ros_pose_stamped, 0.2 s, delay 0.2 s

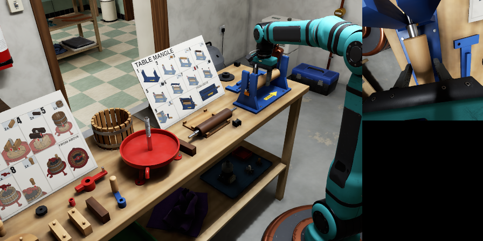R 585 -270 95, -2 0 -100, 100 0 -2, 55. Base. Camera -119 894 765, 61 -57 -55, -70 -71 -4
pose: {position: {x: 0.5848, y: -0.2701, z: 0.0955}, orientation: {x: -0.707, y: -0.708, z: 0.004, w: 0.007}}
gripper: {position: 0.0554}
base: {forward: 0.0000, left: 0.0000, turn_left: 0.000}

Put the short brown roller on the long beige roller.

pose: {position: {x: 0.5847, y: -0.2687, z: 0.1585}, orientation: {x: -0.707, y: -0.708, z: 0.004, w: 0.007}}
